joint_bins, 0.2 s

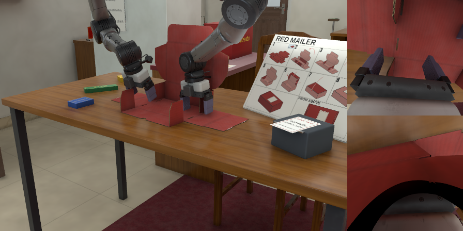R joints 43 33 -111 99 30 -62 77, 287 -160 819, 8 -5 -100, 26 -96 7, 94. L joints 17 16 -101 104 -5 -94 115, 151 4 857, 34 10 -94, 26 -96 0, 94. Torso joints 572. Base. Camera -450 -1162 1208, 51 80 -32, 84 -54 -1

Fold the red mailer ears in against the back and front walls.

128 128 128 128 128 128 128 255 120 117 111 118 98 110 142 254 128 128 128 128
